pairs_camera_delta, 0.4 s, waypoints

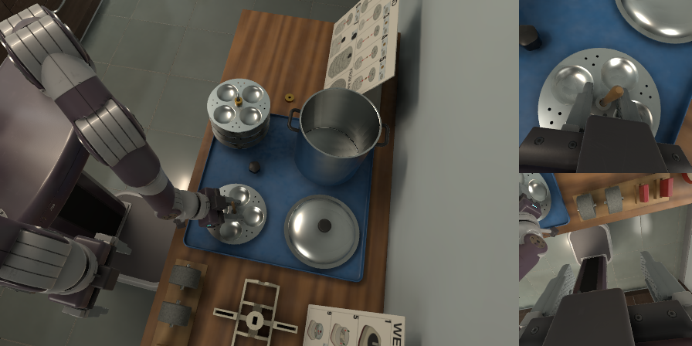R -264 186 606, 0 39 92, -24 90 -37, 94. L -65 106 967, 67 16 73, 19 91 -37, 35. Base. Camera 971, 0 -39 -92

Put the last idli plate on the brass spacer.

R: position x=+0 y=+0 z=+0 rotation rx=-0.1 ry=+0.0 rz=+0.0 | L: position x=+0 y=+1 z=+2 rotation rx=-0.1 ry=+0.0 rz=+0.1 | base forward=+0 left=+0 turn_left=+0.0
